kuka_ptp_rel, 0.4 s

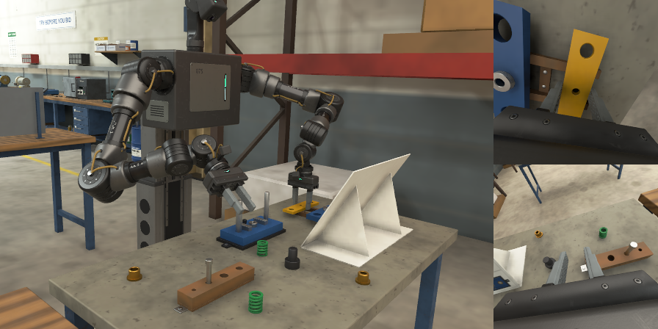R joints 11 36 -17 124 -22 -74 -117, 559 -330 176, 81 -12 -57, -14 -99 1, 31. L joints 74 32 -107 110 -70 -22 -107, 416 217 28, 0 0 -100, -100 5 0, 48. Torso joints 831. Camera 1187 -1156 506, -59 78 -21, 79 61 4

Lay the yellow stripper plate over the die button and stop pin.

R: PTP_REL {A1 -0.09, A2 0.08, A3 0.06, A4 -0.05, A5 0.02, A6 0.17, A7 0.04}
L: PTP_REL {A1 11.63, A2 -3.70, A3 -3.78, A4 7.65, A5 -0.92, A6 7.54, A7 11.43}
L: GRIP(36.0)
